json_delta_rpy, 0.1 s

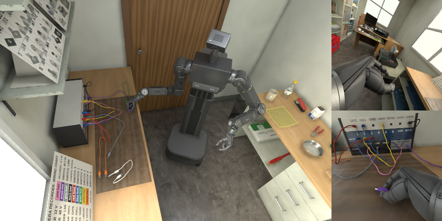R 257 -562 17, 69 8 -72, 16 -99 4, 1, tips 13 29 104, 14 49 105, 5 37 55, -8 34 49, -18 33 45. L 501 181 202, 56 -74 -37, -76 -64 11, 13, tips 13 -21 104, 13 -57 105, 5 -36 63, -8 -34 55, -18 -33 50. Base. Camera 1227 -69 1282, -64 -12 -76, -27 96 8

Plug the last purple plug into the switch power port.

{"right": {"position": {"x": -0.2, "y": -0.5, "z": 5.1}, "rotation": {"roll": 0.0, "pitch": 0.0, "yaw": -0.2}, "grip": 0.00, "thumb": {"thumb_x": 0.0, "thumb_y": 1.0, "thumb_z": -0.5}, "index": {"index_x": 0.3, "index_y": -1.2, "index_z": -0.1}, "ring": {"ring_x": -0.4, "ring_y": 0.4, "ring_z": -0.9}, "little": {"little_x": -0.1, "little_y": 1.0, "little_z": -0.7}}, "left": {"grip": 0.17}}
